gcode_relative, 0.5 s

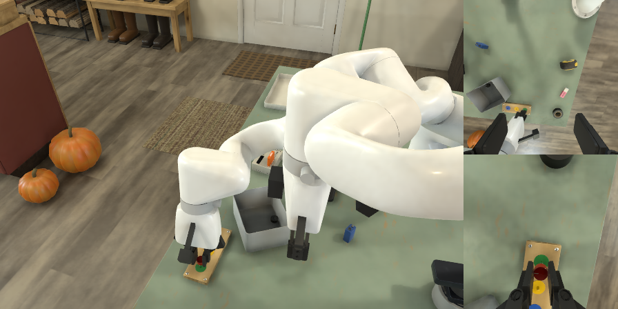R 594 41 63, 0 18 -98, 100 0 0, 21. L 367 138 333, 0 0 -100, 0 100 0, 89. Camera 369 558 841, 19 -74 -64, -97 -23 -3

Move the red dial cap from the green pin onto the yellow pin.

T1 G91 G1 X-5.2 Y-41.6 Z3.8 A0.0 B0.0 C0.0 S12.1
